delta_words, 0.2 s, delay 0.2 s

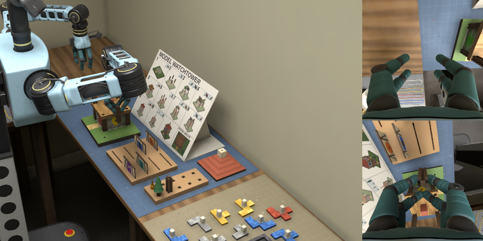R -243 1137 1857, 0 100 -1, -96 0 -28, 12, tips 19 -14 130, 19 14 130, -19 6 128, -19 -5 128. L -416 1115 2184, 0 100 0, 45 0 -89, 50, tips 19 33 131, 19 -33 131, -19 -33 131, -19 33 131. Base. Camera 1305, 0 54 84, 100 0 0

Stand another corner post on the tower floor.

R left 68 up 3 away 76 ccw 10 close 12t500512495i500480491m500490494r500511494 L right 0 open 1t500500501i500500500m500501500r500499500 B500500500
